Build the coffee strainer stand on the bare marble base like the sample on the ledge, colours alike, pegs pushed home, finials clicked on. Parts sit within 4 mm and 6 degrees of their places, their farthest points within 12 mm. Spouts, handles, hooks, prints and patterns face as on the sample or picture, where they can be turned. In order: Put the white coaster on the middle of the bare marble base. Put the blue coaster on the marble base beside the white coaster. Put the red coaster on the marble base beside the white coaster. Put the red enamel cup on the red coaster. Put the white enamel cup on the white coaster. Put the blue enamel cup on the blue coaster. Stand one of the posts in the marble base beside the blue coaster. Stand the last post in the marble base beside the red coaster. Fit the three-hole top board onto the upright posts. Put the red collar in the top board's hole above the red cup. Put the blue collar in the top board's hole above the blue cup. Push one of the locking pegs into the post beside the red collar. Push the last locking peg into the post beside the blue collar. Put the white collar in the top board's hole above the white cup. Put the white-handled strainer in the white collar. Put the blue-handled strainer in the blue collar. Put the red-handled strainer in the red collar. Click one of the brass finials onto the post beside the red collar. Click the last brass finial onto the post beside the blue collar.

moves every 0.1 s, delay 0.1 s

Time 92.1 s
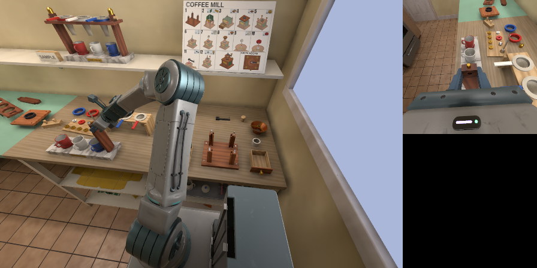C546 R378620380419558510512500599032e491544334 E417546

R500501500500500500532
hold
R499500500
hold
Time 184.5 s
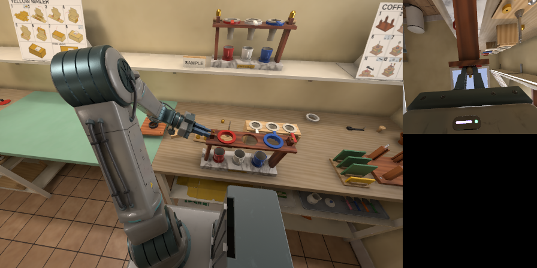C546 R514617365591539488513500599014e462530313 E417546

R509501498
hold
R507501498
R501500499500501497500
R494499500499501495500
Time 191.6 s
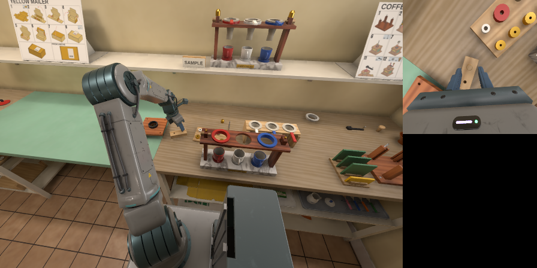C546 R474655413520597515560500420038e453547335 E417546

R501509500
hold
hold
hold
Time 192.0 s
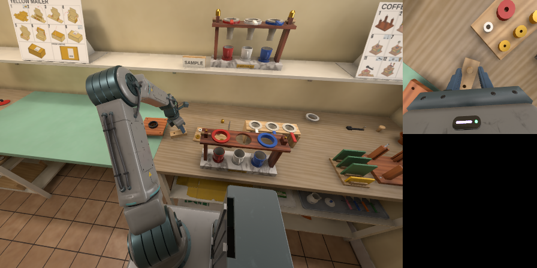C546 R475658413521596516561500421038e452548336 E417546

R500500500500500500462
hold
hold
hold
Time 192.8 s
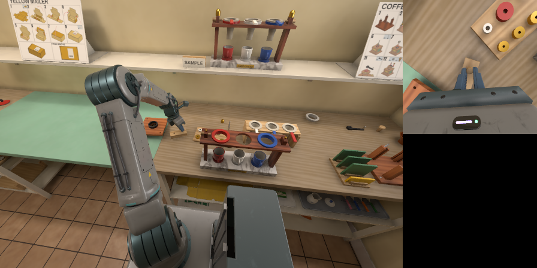C546 R475656413521596516561500421014e452547335 E417546

R500458492499502503500
R500459480497504508500
R500465469496505513500
R500473462496506517500
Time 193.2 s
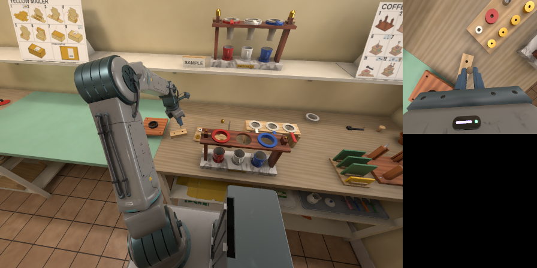C546 R475638406510599513557505418014e460536323 E417546

R499479460495507518500
R499482459495507518500
R499482459495507517500
R499481459495507517500
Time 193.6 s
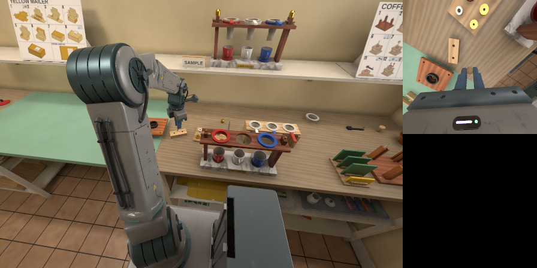C546 R475630391489599508547512413014e467529313 E417546

R499481460494507518500
R500481460494507518500
R500480460495507518500
R499480460495507518500
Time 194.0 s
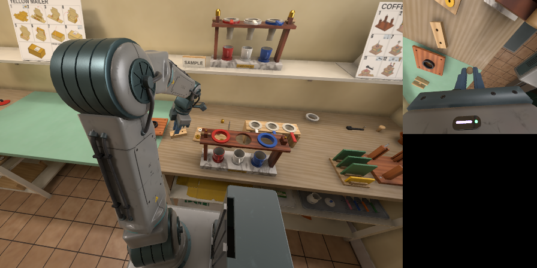C546 R474621371462592503533516407014e475523297 E417546

R499480461495507517500
R500481463495506516500
R500482466496505515500
R500486475497504512500
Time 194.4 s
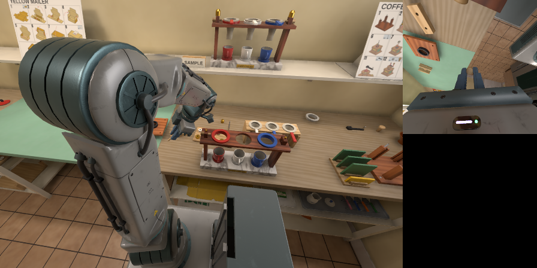C546 R474613357443582502521517404014e478521287 E417546

R500491484497503508500
R500496493
R500499498
hold
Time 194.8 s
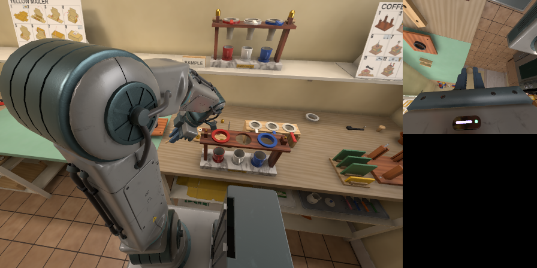C546 R474610351436576502516516403014e479520282 E417546

hold
B498500500
B492500500
B484500500
B475500500
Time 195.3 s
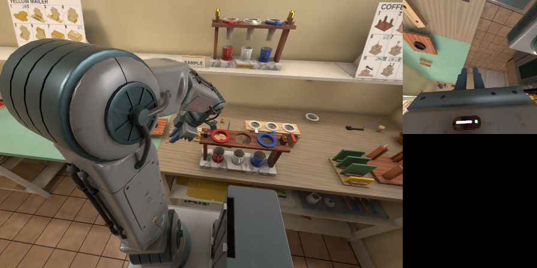C546 R474610351436577502516516403014e480520282 E417546

B466500500
B459500500
B452500500
B446500501
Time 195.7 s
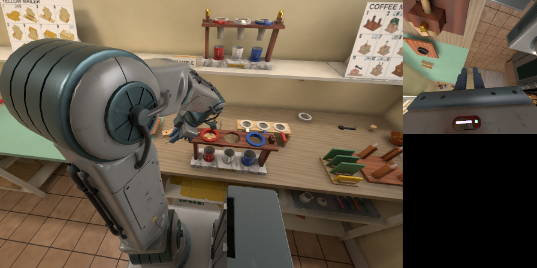C546 R474610351436577502516516403014e479520282 E417546

B440500501
B435500501
B432500500
B430500500
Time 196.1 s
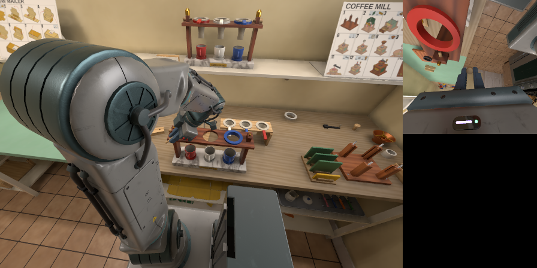C546 R474610351436577502516516403014e479520282 E417546

B429500501
B428500501
B428500501
B430500500
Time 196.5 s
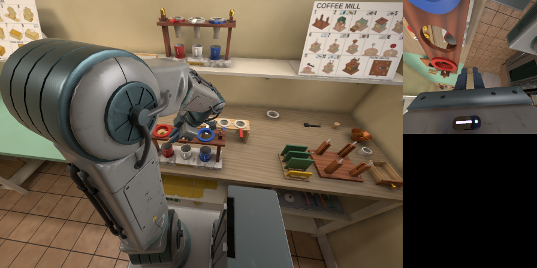C546 R474610351436577502516516403014e483520282 E417546

B434500500
B438500500
B442500501
B448500501
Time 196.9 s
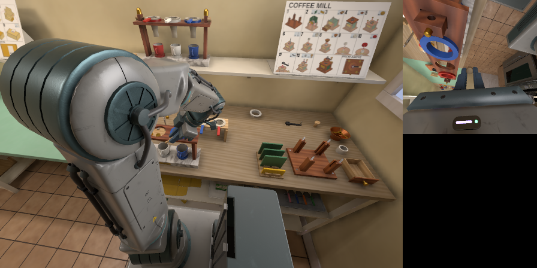C546 R474610351436577502516516403014e479520282 E417546

B455500501
B462500500
B469500500
B478500500
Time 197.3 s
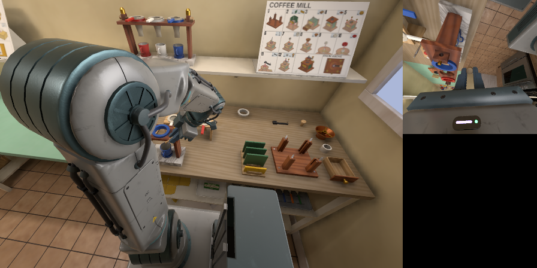C546 R474610351436577502516516403014e479520282 E417546

B487500500
hold
hold
B500500500
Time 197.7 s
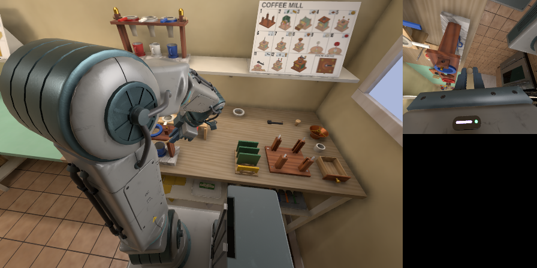C546 R474610351436576502516516403014e479520282 E417546

R501501499499501502500
R504502498499502505500
R509504504497504510500
R513505510496505514500
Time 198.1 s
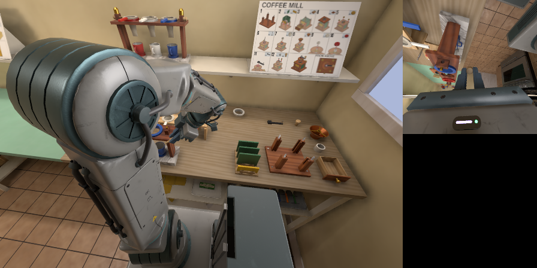C546 R475610351433574502514516402014e479521284 E417546

R518507516496507516500
R519507516496507517500
R519507515496507518500
R519507516495507518500
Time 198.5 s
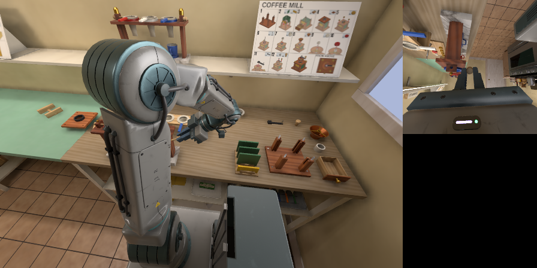C546 R482613356419558505503512401014e483525302 E417546

R518506517495507517500
R514506516496507516500
R497505516497506514500
R479504515497505511500
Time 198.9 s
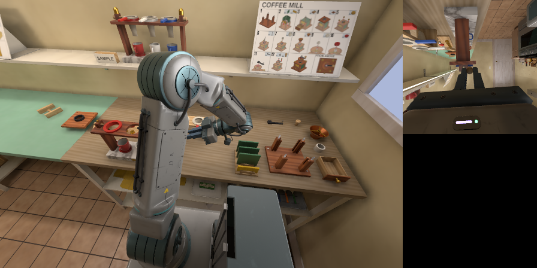C546 R489616364406534511489503401014e492536322 E417546

R473502510498503506500
R479500505
R490499501
R496500500
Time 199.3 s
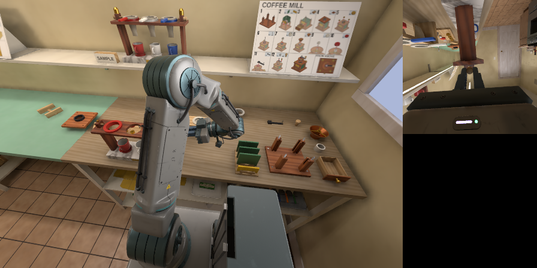C546 R480617368404526514486500401014e490536323 E417546

hold
R500500500
R500499500
R496499503500499501500
